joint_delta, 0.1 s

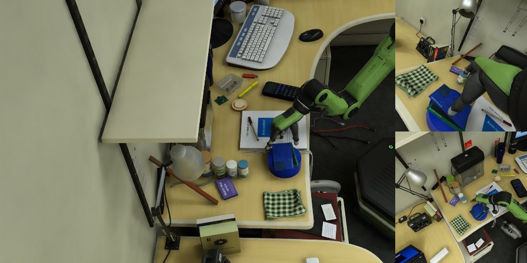R joints 42 9 102 -93 23, 661 -225 128, 28 10 -95, 89 -39 23, 68, tips 15 -10 124, 15 103 125, 6 44 75, -10 40 66. Torso joints 494. Camera 1475 540 1452, -36 -57 -74, -77 63 -12

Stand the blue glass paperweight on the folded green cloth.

R468549568447533500t500500500i500502500m500500500r500500499
